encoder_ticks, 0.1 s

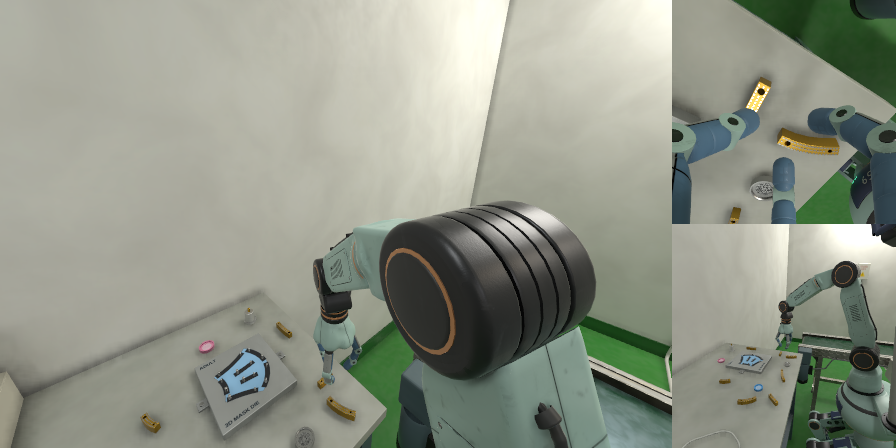R joints 21 5 109 5 55 155, 385 -143 892, -1 0 -100, -100 -2 1, 41, tips 0 -29 146, 25 14 147, -25 14 147. Torso joints 122. Base. Head -42 20. Camera 59 148 1412, 70 -63 -34, -67 -74 0
2285,2108,3291,2106,2673,3816,41,0,-29,146,25,14,147,-25,14,147,122,0,0,2048,1570,2276

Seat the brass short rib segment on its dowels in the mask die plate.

2284,2115,3301,2107,2654,3816,42,0,-29,146,25,14,147,-25,14,147,122,0,0,2048,1570,2276
